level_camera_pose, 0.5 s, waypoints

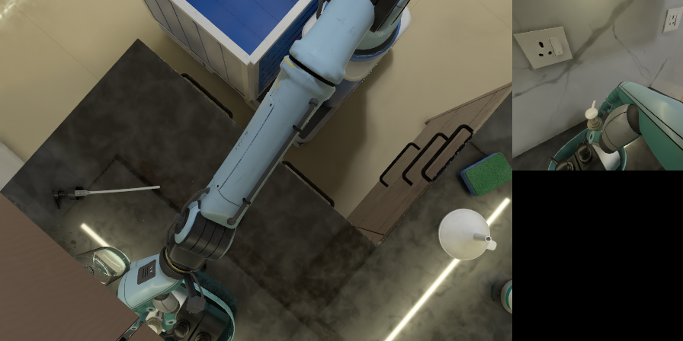R -185 952 -232, 6 73 -68, -100 -1 -10, 14, tips 18 35 148, 18 80 149, 8 54 75, -12 51 66, -26 50 61. Camera 1161, 0 100 5, 100 0 0
R454738192506573432400499490014t500500500i500500500m500500500r500500500l500500500

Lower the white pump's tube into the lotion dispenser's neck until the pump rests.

R453751190505581441401499490000t501515496i502486496m500499500r500499500l501500500
